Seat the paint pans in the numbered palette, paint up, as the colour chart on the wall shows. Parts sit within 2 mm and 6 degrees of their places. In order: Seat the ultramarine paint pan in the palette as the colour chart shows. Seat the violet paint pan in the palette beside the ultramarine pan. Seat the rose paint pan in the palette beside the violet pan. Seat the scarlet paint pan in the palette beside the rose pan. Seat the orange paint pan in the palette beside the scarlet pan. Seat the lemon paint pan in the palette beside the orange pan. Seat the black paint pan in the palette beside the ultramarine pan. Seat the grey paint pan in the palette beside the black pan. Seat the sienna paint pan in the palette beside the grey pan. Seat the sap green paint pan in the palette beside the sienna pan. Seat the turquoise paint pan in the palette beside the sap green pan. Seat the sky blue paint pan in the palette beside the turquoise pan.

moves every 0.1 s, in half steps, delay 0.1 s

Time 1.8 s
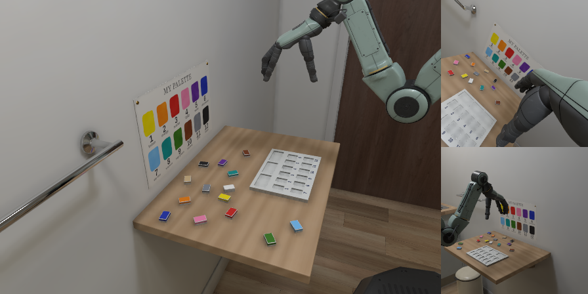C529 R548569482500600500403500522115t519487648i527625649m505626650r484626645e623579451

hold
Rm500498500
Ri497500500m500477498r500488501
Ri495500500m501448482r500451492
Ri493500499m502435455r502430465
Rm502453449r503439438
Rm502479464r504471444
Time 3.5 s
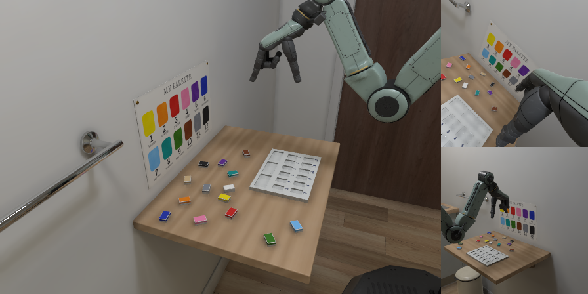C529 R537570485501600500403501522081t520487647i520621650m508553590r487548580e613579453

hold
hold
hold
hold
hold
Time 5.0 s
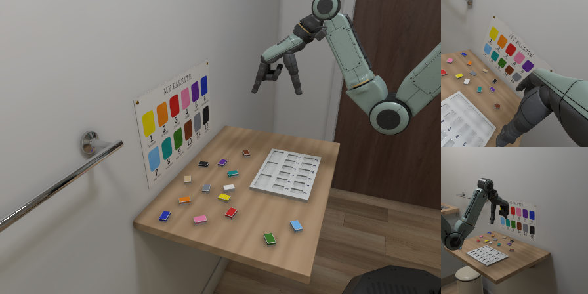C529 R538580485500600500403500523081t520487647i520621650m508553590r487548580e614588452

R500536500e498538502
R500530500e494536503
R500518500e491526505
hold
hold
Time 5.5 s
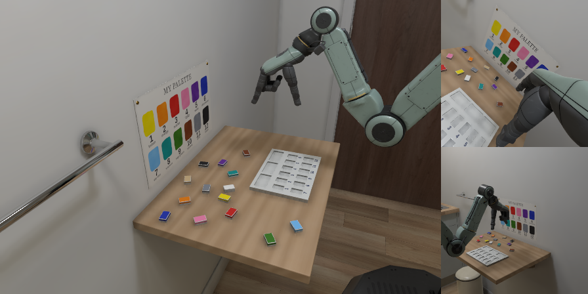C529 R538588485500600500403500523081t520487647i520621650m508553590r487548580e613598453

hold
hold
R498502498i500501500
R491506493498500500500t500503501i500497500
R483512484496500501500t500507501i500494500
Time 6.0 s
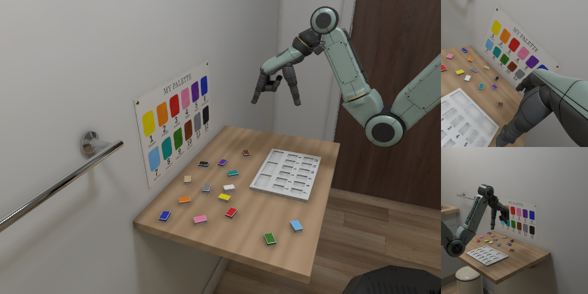C529 R538588484500600500403500523081t520487647i520621650m508553590r487548580e613598453

R469520472494500501500t500510501i500491500
R455526460492500503500t500511500i500490500
R444532452490500504500t500510500i500490500
R437536447488500504500t500510500i500489498
R435538445486500504500t500510500i500489492
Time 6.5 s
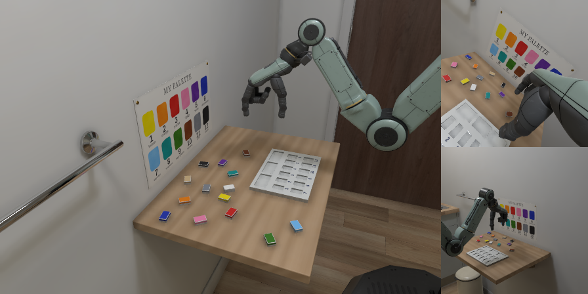C529 R526595474499600492403500522058t520502649i520606650m508553590r487548580e612599449

R434538443486500504500t500510496i501490487
R435538445488500504500t500511488i501491483
R435538445488500504500t501510484i502491488
R435538445487500506500t502508485i502491494
R435538445487500506500t502506490i501496498
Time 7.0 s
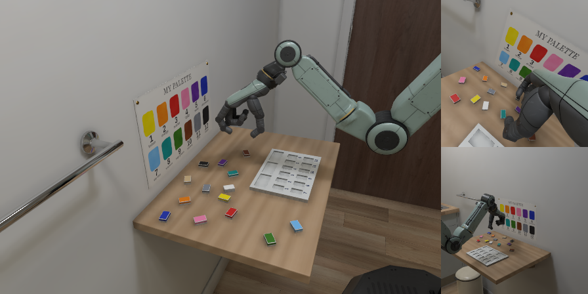C529 R508606458497598480402501522032t521519636i522588631m508553590r487548580e608598443

R434538443487500506500t501506495i500497499
R433536444487500506500i500499500
R433536446488500504500
R435538445488500504500
R435538445487500506500
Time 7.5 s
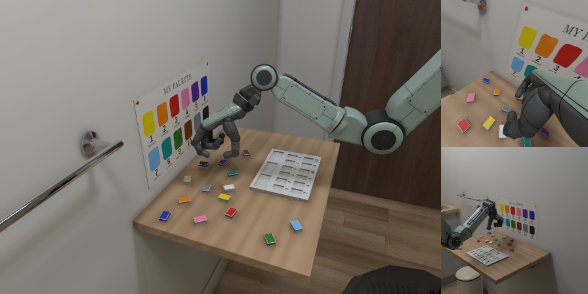C529 R490616442495595469402501521023t522526628i523584630m508553590r487548580e602596439

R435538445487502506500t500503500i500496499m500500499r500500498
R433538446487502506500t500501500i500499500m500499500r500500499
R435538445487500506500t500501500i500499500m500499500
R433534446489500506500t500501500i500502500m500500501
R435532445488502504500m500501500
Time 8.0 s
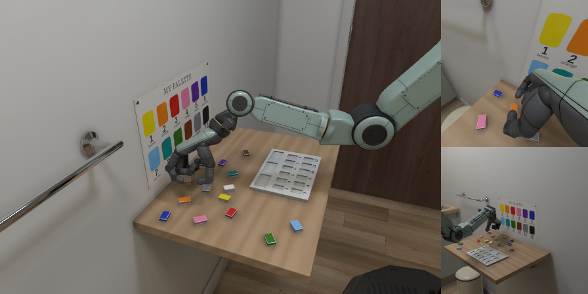C529 R473626428492590458402501521020t522528628i523582630m508552590r487548579e592590436

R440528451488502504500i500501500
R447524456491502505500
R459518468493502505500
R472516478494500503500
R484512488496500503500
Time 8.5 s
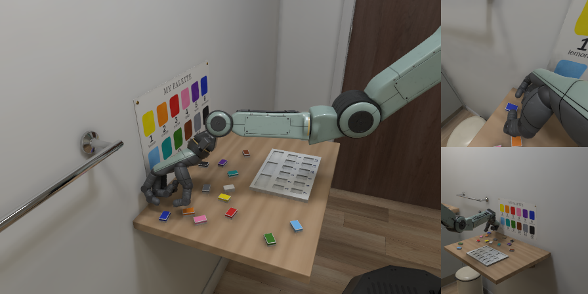C529 R458634414490585449402501521020t522529628i523584630m508553590r487548579e580579433

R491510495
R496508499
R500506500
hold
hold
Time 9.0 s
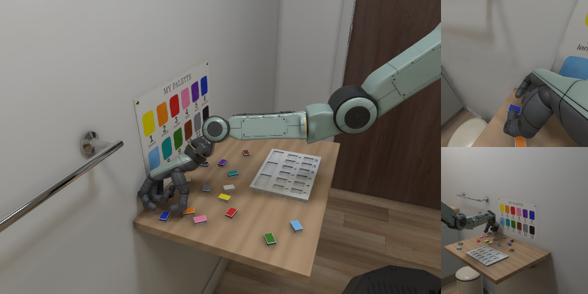C529 R456637413489585448402500521020t522529628i523584630m508553590r487548579e577576432

hold
R502508500500508500500t500503500i500497500
R502514500500514500500t500505500i500495500
R502516500500510500500
R500510500i501495500
R502510500i501495500
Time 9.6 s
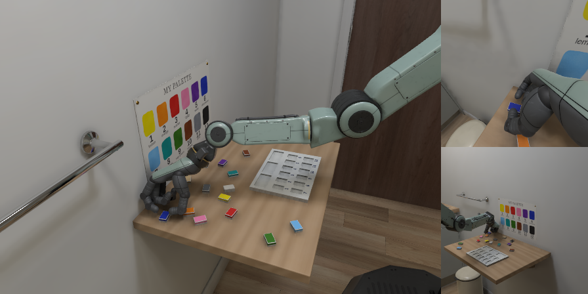C529 R456639413486585449404500527015t522532628i523580630m508553590r487548579e579578431

R500506500t500501500i501495500
Rt500502500i500495500
R500500500t500503500i500495500
Rt500504500i500495500
Rt500504500i501495500
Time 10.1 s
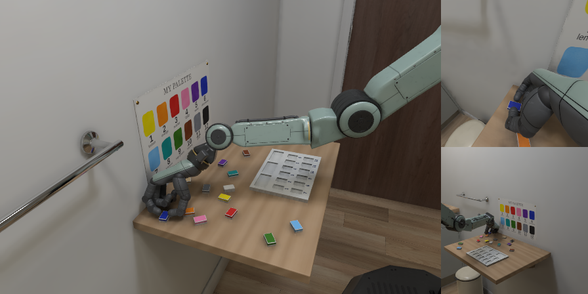C529 R456640413485585449404500528008t522536629i524572630m508553590r487548579e579578431

Rt500500499i500499500
Rt500502498i500497498m500500498r500500499
Rt501504498i501495497m500499496r500500497
Rt501506498i501495497r500500496
Rt500506498i501493497m500500496
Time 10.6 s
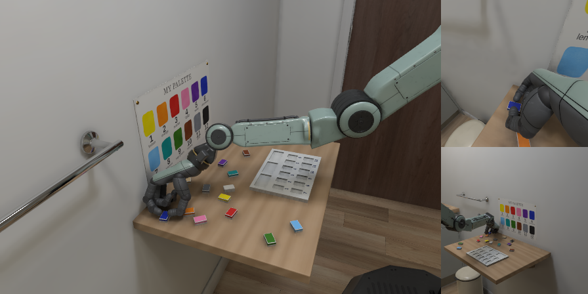C529 R456640413485585449404500528006t522536629i524571631m508553588r487548578e579578431

R500494500t500507497m500500496r500500497
R502486502m500500496r500500497
R513478508500506500500m500500496r500500497
R527474518500514500500m500500496r500501497
R539476526500518500500m500500496r500501497
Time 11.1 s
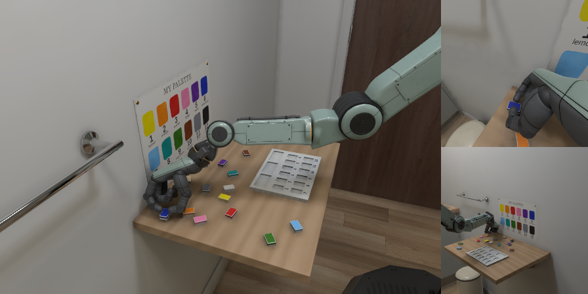C529 R457638414484585450405500530006t522537629i524571631m508552582r487548573e582581431

R547480531500522500500
R554484536498526500500m500501497r500501497
R563486543500530500500
R572488549500534498500
R582492556500540498500m500501499r499502499
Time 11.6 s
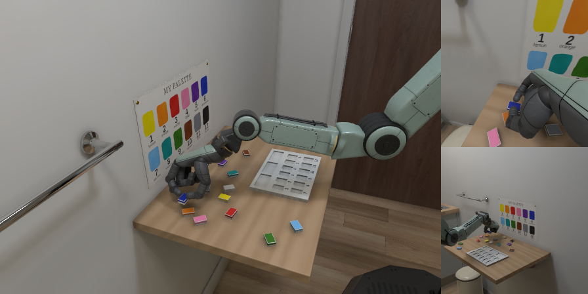C529 R470632423473585455414499551007t522537629i524571631m508553576r487550568e600595430

R593496562500546498500
R599500565500548500500
R600502567500548500500
R598502568500548498500
R598502568500548498500
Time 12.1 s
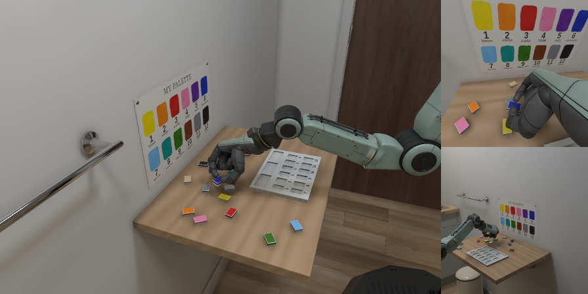C529 R495631441456584469443500582007t522537629i524571631m508554575r486552567e624606428

R597502566502550498500
R599502565502550498500
R599502565502548498500
R598502568500548498500
R598502568500550498500
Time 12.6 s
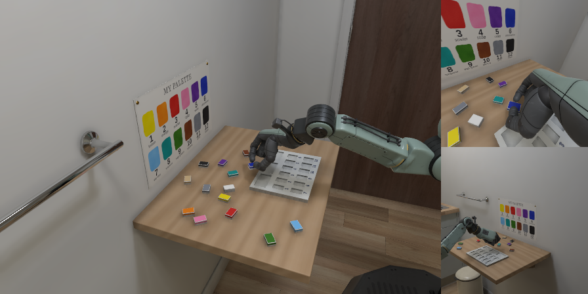C529 R522631460447585492486500599007t522537629i524571631m508554575r486552567e642610427

R598504568502550498500
R591502563502548498500
R582500556502544498500
R570504548502536498500
R550506535500526498500
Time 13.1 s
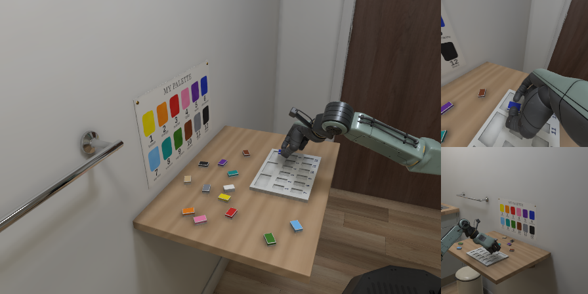C529 R548631479449585515530501595007t522537629i524571631m508554575r486552567e652611426

R532508523500518498500
R516510514502510498500
R507512505
R502512500
R500510500
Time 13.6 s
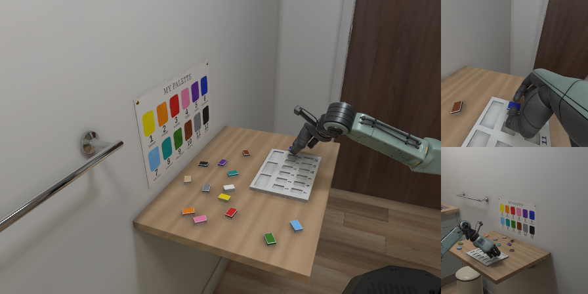C529 R556633485452585523543500590007t522537629i524571631m508554575r486552567e655611425

R500508500
hold
R500502500
hold
R500502500
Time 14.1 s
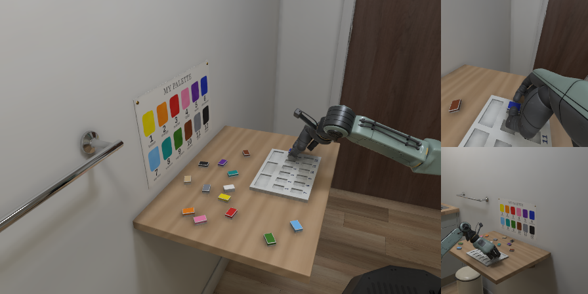C529 R557635485453585523543500590007t522537629i524571631m508554575r486552567e655611425

hold
hold
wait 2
R496504501500504500500
R494508501500506500500
R496510501
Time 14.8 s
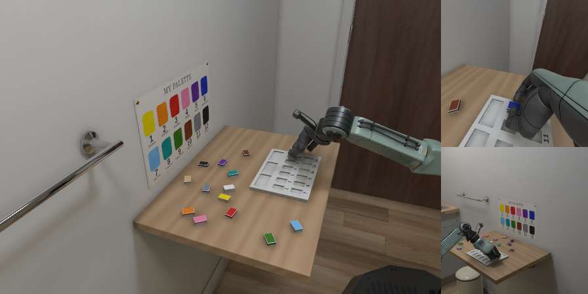C529 R556635485453585524545500589007t522537629i524571631m508554575r486552567e655611425

R500510500
R502508500
R502508500
R500506500
hold
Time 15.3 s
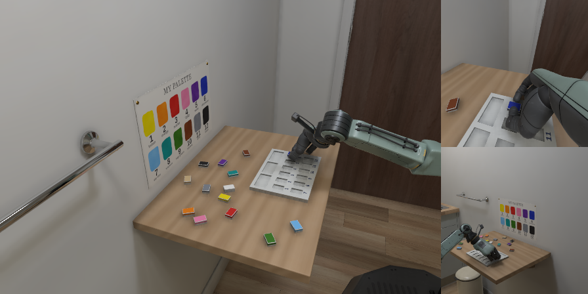C529 R556638485453585524546500589007t522537629i524571631m508554575r486552567e654611425

R500502500
hold
R500500500
hold
Rt501505498i501495497
Rt500502499i500498499
R500502500t500499500i500501500
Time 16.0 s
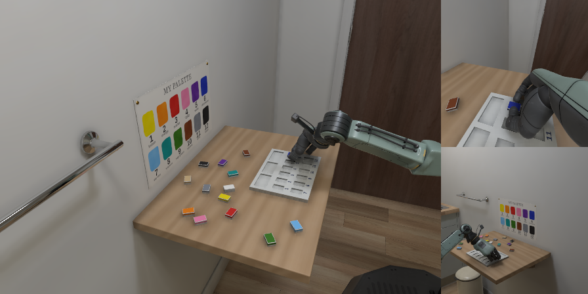C529 R556638485453585524546500589007t522537629i524571631m508554575r486552567e654611425

R500500500
R500494500t500498500i500501500
R500486500t500497500i499505500m500499504r500499503
R498478500t500495500i499508499m500498508r500499506
R484466499t500492501i499510499m500498509r500499506
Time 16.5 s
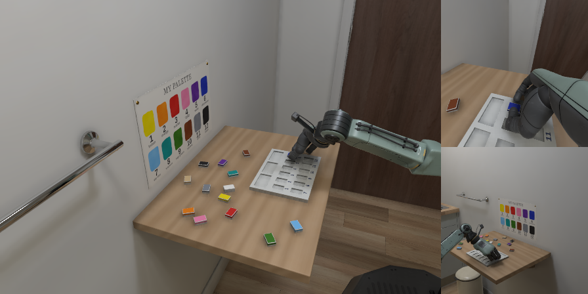C529 R556637485453585524546500589010t522534629i524573631m508554576r486551568e654611425

R465462497t500490501i499511499m500499508r500499507
R436474494498500498500t499491502i499510500m500500506r500499506
R412492492497500496500t500495500r501498505
R391500491497502496500t500499498m500501503
R379500489497500496500
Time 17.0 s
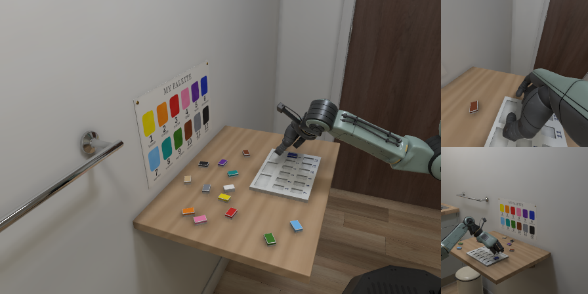C529 R543630484454586524546500589029t521522631i522588630m508552588r486549578e639610428

R375498487497500496500t500501499
R376500487
R389510487498500498500
R403518489498500498500
R424518492498500498500
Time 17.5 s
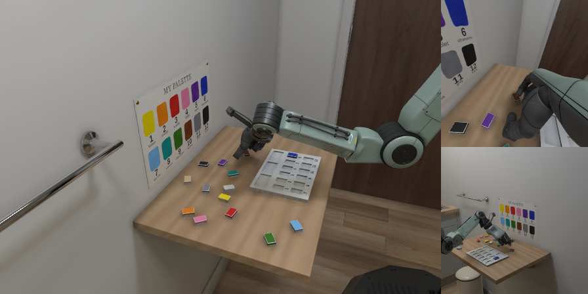C529 R512631481457587523547500588029t522523629i522589630m508553590r487548579e607599430

R446516494
R469514497
R486512498
R494510501
R500508500
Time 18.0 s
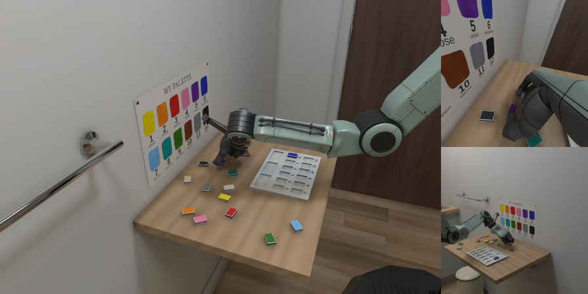C529 R496636479459588522547500588029t522523629i522589630m508553590r487548579e594592430

R500504500
R500502500
hold
hold
R500506500500502500500t500502500i500497500
R500512500500506500500t500504500i500495500
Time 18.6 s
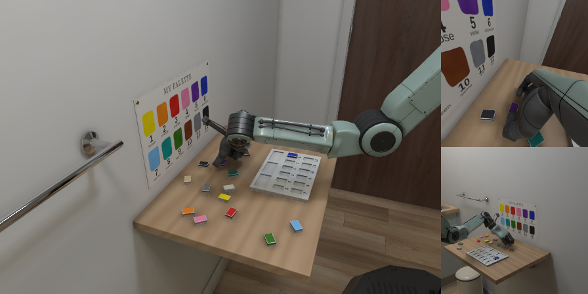C529 R496637479458588522547500588029t522523629i522589630m508553590r487548579e594592430

R498514500
R498514500t501505500i501495500
R500510500i501495500
R502504500t500503500i500495500
Rt500502500i500495500
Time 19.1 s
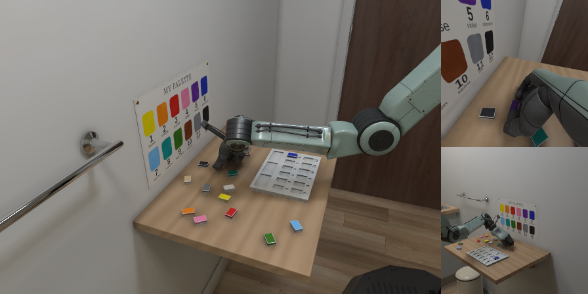C529 R496640479459588523549500587019t522529629i523581630m508553590r487548579e593591430

R500502500t500503500i501495500
Rt500503500i501495500
Rt500504500i501495500
Rt500501499i500498499m500500499
Rt500503498i500497498m500500497r500500498
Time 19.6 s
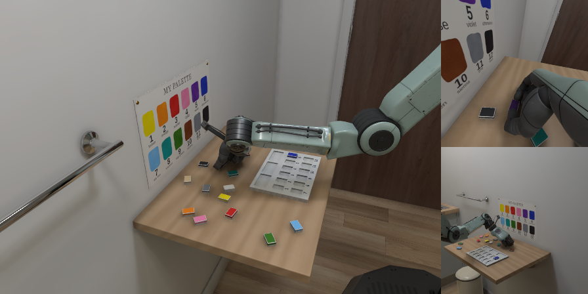C529 R496640479459588523549500587014t522531630i524577631m508553590r487548579e593591430

Rt501505497i501495497m500499496r500500496
Rm500500496
R500498500t500506498i501492497m500500496r500500496
R500492500m500500496r500500497
R502486500m500500496r500500497
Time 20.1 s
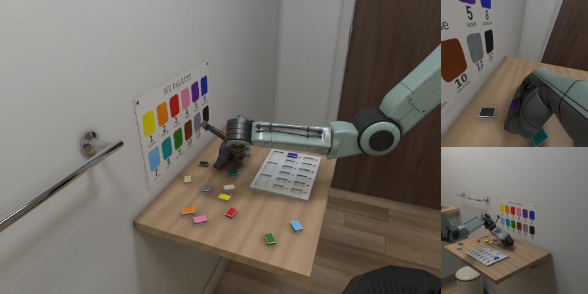C529 R496640479459588523549500587014t523532629i523578631m508553584r487548574e593591430

R508478501500492500500m500500496r500501497
R518474501500484500500
R533476501500474500500m500500496r500501497
R542478499500466500500
R549482500500460500500m500501497r499501497
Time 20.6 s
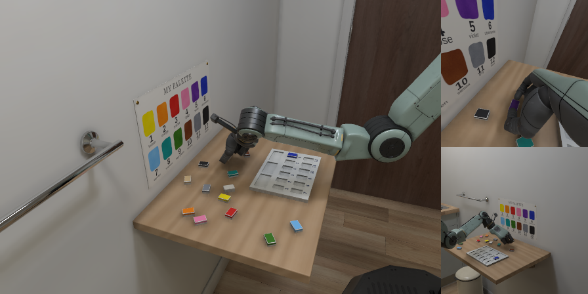C529 R499635479457588518538500592014t523532630i523577631m508553579r487549571e601596431

R553484500500454500500
R559488501500450500500
R563494500500446502500r500502499
R567500500500442502500
R565500500500444500500
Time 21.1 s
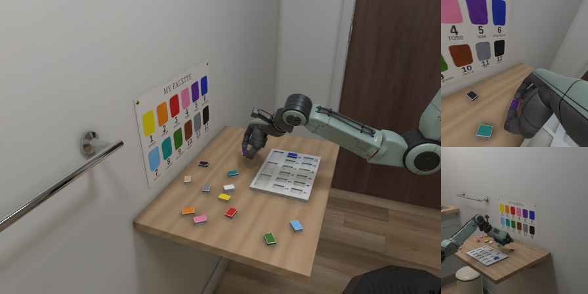C529 R517631478454588494488500599014t523532630i523577631m508554576r486551567e627607431

R561500501500446500500
R559502499500448500500
R559502499500450500500
R557500499500450500500
R557500499500448500500
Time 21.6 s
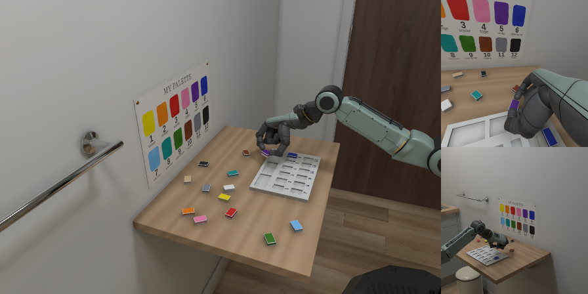C529 R532631477461588475446500584014t523532630i523577631m508554576r486552567e646611430

R556500497498448500500
R554500498498452500500
R544502497500458500500
R532506499500468498500
R522510499500480498500
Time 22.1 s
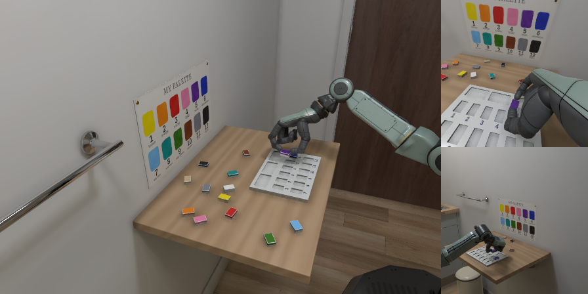C529 R549631476476588459413499549014t523532630i523577631m508554576r486552567e649611430

R512512500498490498500
R504512499498494498500
R500510500500498498500
R500508500
R500508500
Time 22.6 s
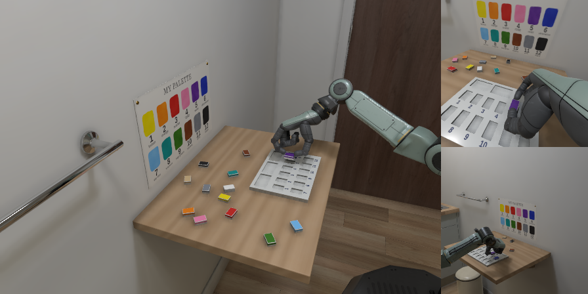C529 R551634475480588457409500542014t523532630i523577631m508554576r486552567e648611431

hold
R500502500
R500502500
hold
hold
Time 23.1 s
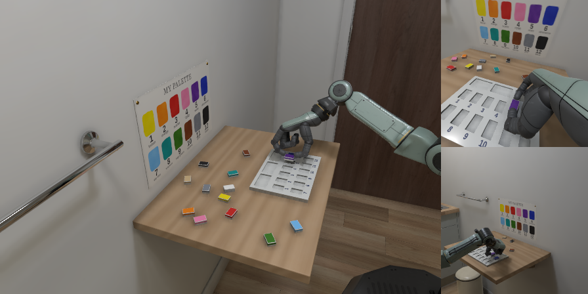C529 R551635475481588457409501542014t523532630i523577631m508554576r486552567e648611431

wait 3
R502504500500496500500
R504508501500494500500
R502508502
R500508500
R500510500t499505497
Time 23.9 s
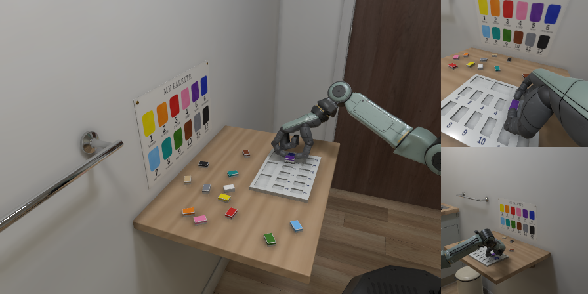C529 R552636476482588457408500540014t523532630i523577631m508554576r486552567e648611432

R500510500
hold
R500502500
hold
hold
hold
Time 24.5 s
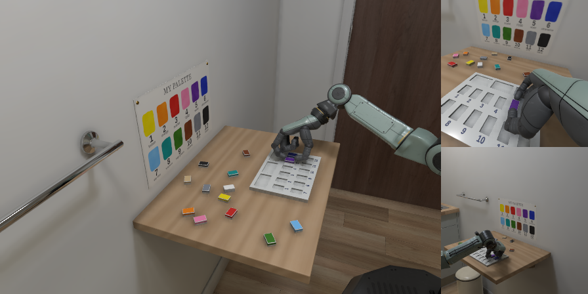C529 R552638476482588457408501540014t522532630i523577631m508554576r486552567e648611431

R500502500t500503498i501496498
Rt501500500i500499500
R500498500t500499500i500501500
R500494500
R500486500t500498500i500502500
R498476498t499496500i499505500m500499505r500498505
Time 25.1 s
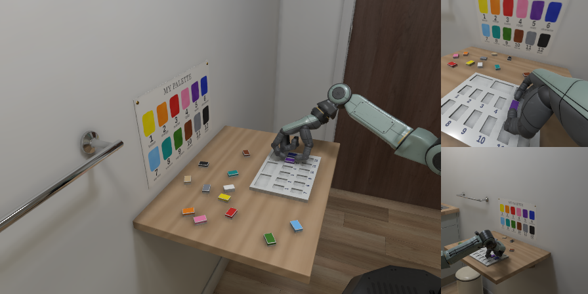C529 R552638476482588457408501540015t523532630i523578631m508554576r486552567e648611431

R488466488500504500500i499505499m500500507r500496508
R476462475500508500500t500499499m500500507r500497509
R459476460500514500500t500500499m500500507r500499507
R443492444498520502500m500499506r500500505
R433500436498524502500m500499505
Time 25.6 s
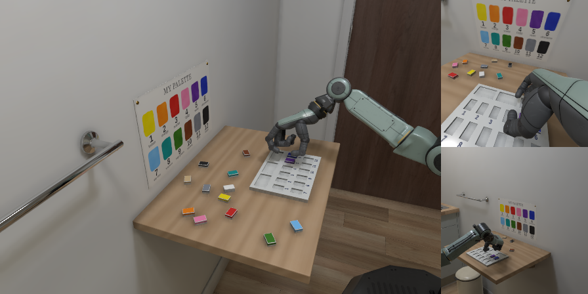C529 R544630469478588458412501547021t522529629i523583630m508553586r486549577e648611431

R429500432498526502500
R428500430498528502500
R428500430498528502500
R426500429498526502500
R424500427498528502500
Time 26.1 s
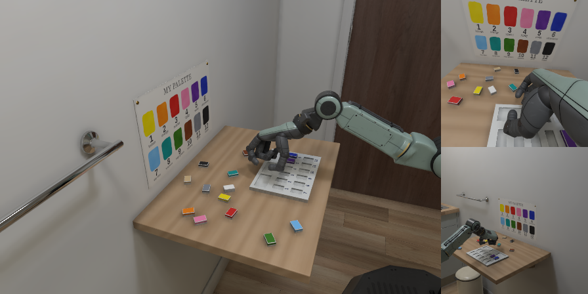C529 R524630450467587464427501568020t522529629i523584630m508552589r486549579e646611428

R423502425499528504500
R419500422499530504500
R414500416498532502500
R414500416498532502500
R414500418498530502500
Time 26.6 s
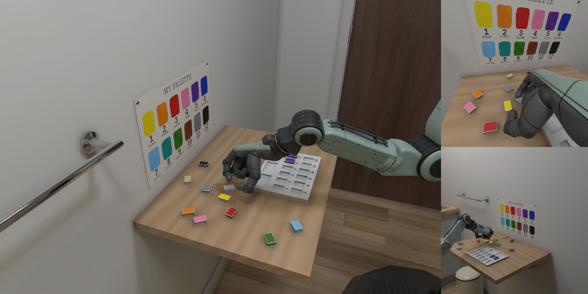C529 R501630428456586474449500586020t522529629i523584630m508552589r486549579e630608425

R422508425498528502500
R433518434498524502500
R450520449498518502500
R464516465500514502500
R481512481500508502500
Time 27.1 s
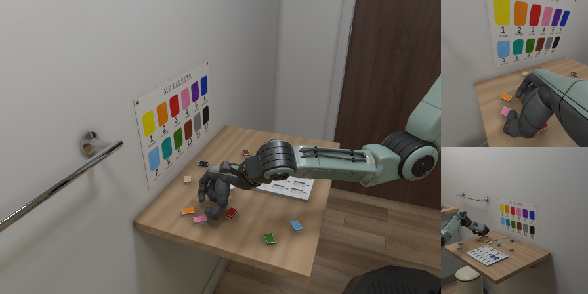C529 R482634411450585484470500595020t522529629i523584630m508552589r486549579e608599414

R491510491
R495508497
R500508500
hold
hold
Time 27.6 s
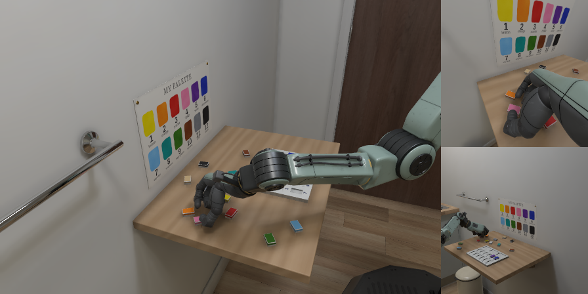C529 R480637409449585485472500596020t522529629i523584630m508552589r486549579e604597412

hold
R500506498500504500500t500503500i500496500
R501512496500506500500t500505500i501495500
R501514496500504500500i501495500
R502514500t500503500i501495500
R500508502t500502500i500495500
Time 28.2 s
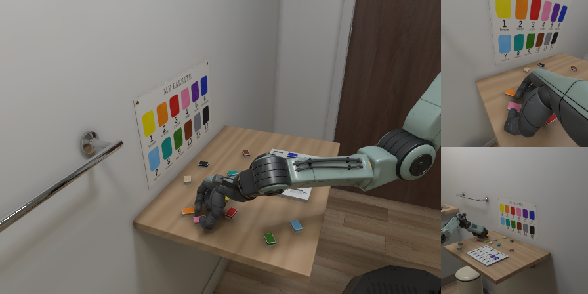C529 R480639408449585487475500597014t522532629i523579630m508552589r486549579e604597411

R500506502t500502500i500495500
Rt500503500i500495500
Rt500503500i501495500
Rt500503500i501495500
R500500500t500503500i501495500
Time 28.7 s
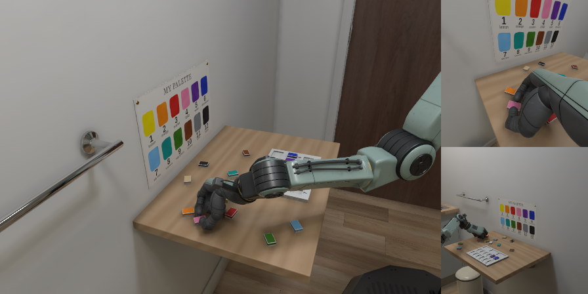C529 R480640409448585487475500597007t522536629i524572631m508552589r486549579e604597411

Rt500501499i500498499
Rt500503497i500497497m500500497r500500498
Rt501506497i501495496m500500496r500500496
hold
Rt500506498i501493497m500500496r500500497
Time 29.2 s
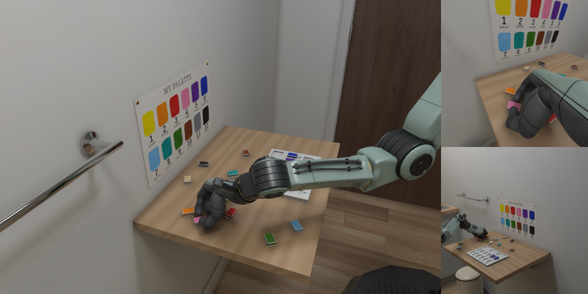C529 R480640409449585487475500597006t522537629i524571631m508552587r486549578e604597411

R500494500m500500496r500500497
R502486502m500500496r500500497
R512478510500504500500t501507497m500500496r500501497
R528472522500508500500m500500496r500501497
R549472539500514500500
